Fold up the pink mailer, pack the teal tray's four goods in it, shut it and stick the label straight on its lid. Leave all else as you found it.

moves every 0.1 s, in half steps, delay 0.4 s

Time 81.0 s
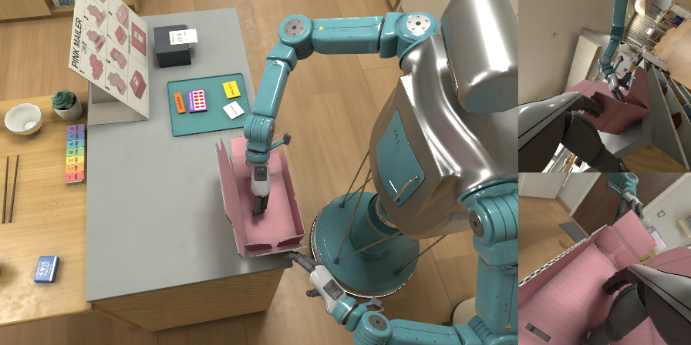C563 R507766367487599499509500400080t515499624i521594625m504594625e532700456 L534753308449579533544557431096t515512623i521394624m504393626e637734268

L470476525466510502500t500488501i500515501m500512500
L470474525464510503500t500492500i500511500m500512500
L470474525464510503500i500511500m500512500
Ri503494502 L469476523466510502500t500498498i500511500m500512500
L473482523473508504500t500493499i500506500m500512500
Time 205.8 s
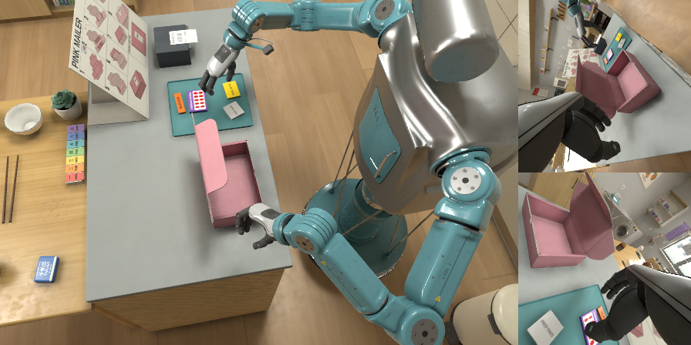C563 R478732442492599509426500432056t515512624i521582625m504582625e544718498 L501725325465591476556500417030t516476625i521431626m504430625e582708273

hold
hold
hold
hold
R509522529497516497500t500499500i500501500m500501500
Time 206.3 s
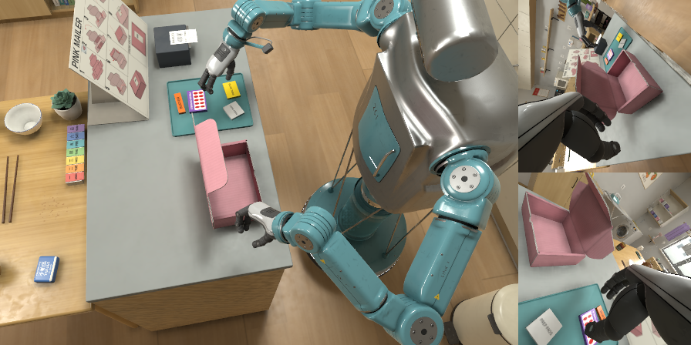C563 R478732442492599509426500432056t515512624i521582625m504582625e544718499 L502725324465591476556500417030t516476625i521431626m504430625e582708274

R518546558491532495500
R522556571489540496500
R522554571491540495500
R521554570490540493500
R519550566491536495500
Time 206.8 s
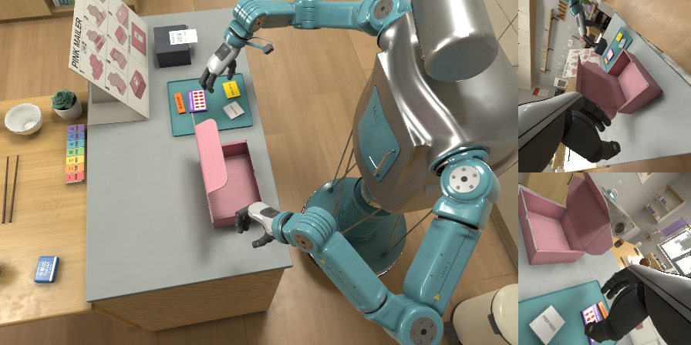C563 R480735446494599508421500438056t515511624i521582625m504582625e545719501 L502725324465591476556500417030t516476625i521431626m504430625e582708274

R513532543495522498500
R507512515499508498500
hold
hold
R499530503
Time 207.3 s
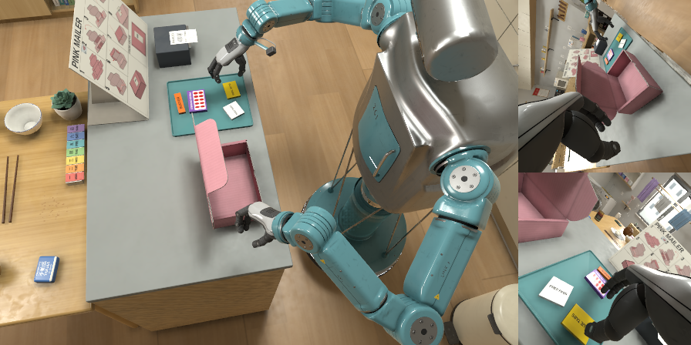C563 R485748462499600501406499467057t515511624i521583625m504583625e563721512 L502725324465591476556500417030t516476625i521431626m504430625e582708274

R500562504
R500572504
R499564503
R500550500
R502534499
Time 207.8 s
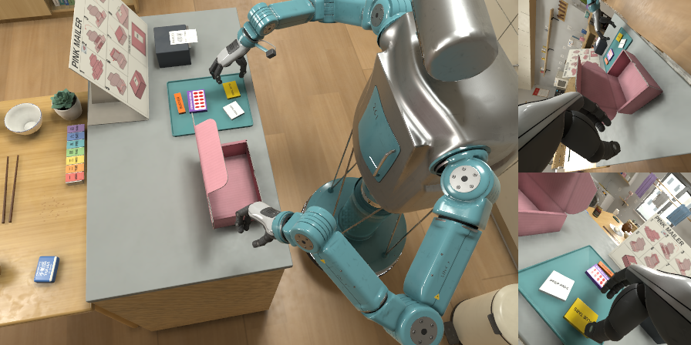C563 R485754465500600500405500470057t515511624i521583625m504583625e566722513 L502725324465591476556500417030t516476625i521431626m504430625e581708274

R500516500
hold
hold
Rt500503500i500497500m500498500
Rt500506500i500494500m500495500
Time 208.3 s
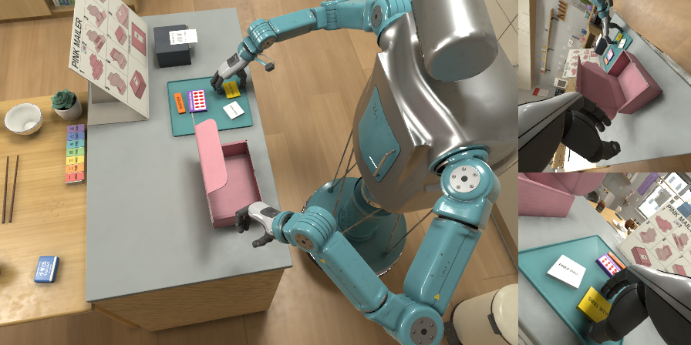C563 R485766465500600500405500470057t515511624i521583625m504583625e570727511 L502725324465591476556500417030t516476625i521431626m504430625e581708274

hold
Ri500495500
Ri500495500m500496500
Rm500496500
Rt500501500i500496500m500496500
Ri500496500m500496500
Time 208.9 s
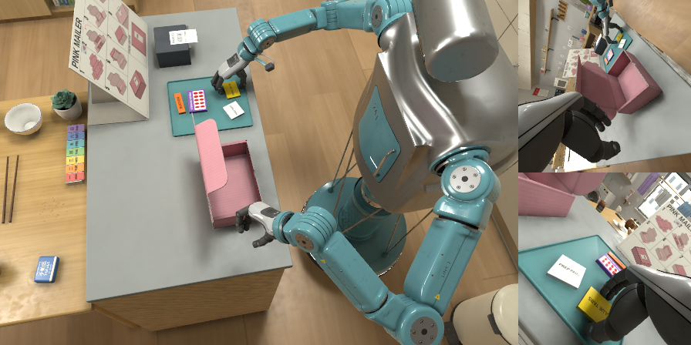C563 R485766465500600500405500470052t515511624i521578625m504579625e569727510 L502725324465591476556500417030t516476625i521431626m504430625e581708274

Rm500496500
Ri500496500m500496500
Ri500496500m500496500
Ri500496500m500496500
Rt500501500i500496500m500499500
